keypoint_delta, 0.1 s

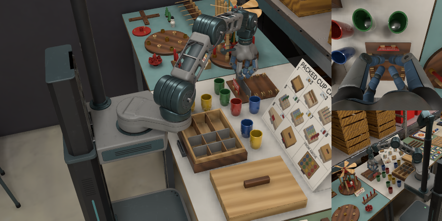R 271 1042 1522, -1 100 -1, 51 1 86, 21, tips 0 -20 158, 20 0 158, 0 20 158, -20 0 158. Base. Camera 1142, -5 63 78, 100 7 0

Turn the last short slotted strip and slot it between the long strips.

R502516504500501499505500507i500500500m500500500r500500500 B500500500
